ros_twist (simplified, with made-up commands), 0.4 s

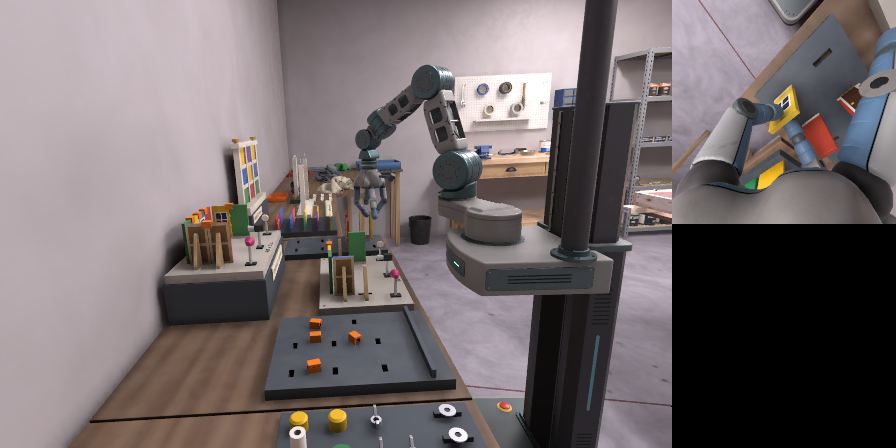R 366 -369 98, 0 0 -100, 100 7 0, 8, tips 0 -14 157, 124 0 138, 0 13 157, -124 0 138. Base. Camera 421 988 402, 5 -97 -24, -100 -4 -5

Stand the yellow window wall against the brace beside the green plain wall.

twist: {linear: {x: 0.000, y: 0.000, z: 0.009}, angular: {x: 0.00, y: 0.00, z: 0.00}}
gripper: {position: 0.000}
thumb: {thumb_x: 0.000, thumb_y: 0.025, thumb_z: -0.015}
index: {index_x: -0.005, index_y: 0.000, index_z: 0.006}
middle: {middle_x: 0.000, middle_y: -0.043, middle_z: -0.025}
ring: {ring_x: 0.002, ring_y: 0.000, ring_z: 0.004}
cmd_vel: {linear: {x: 0.000, y: 0.000}, angular: {z: 0.000}}
